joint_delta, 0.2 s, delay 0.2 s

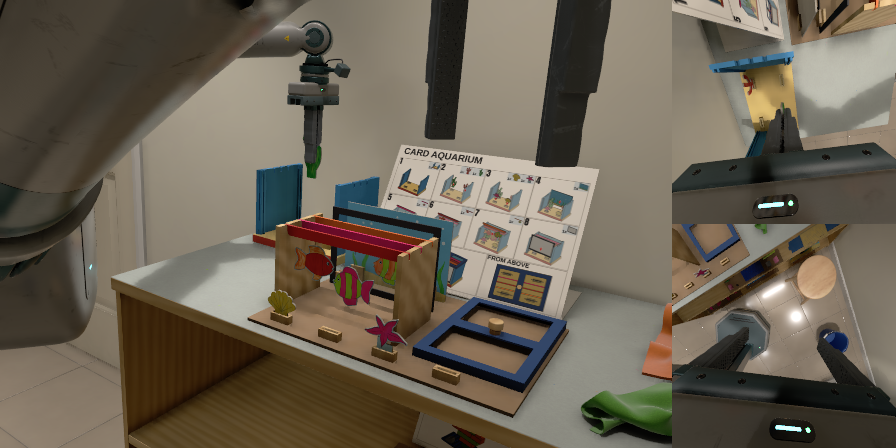R joints 145 63 -106 111 -54 112 -128, 419 -384 384, 0 -1 -100, 0 -100 1, 128. L joints 131 62 -124 91 -72 94 -32, 573 498 227, 0 -1 -100, -83 -56 1, 3. Torso joints 605. Base. Camera 174 -728 423, 34 90 -26, 94 -34 5

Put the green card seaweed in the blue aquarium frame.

L421519489336454461320497 B500500500
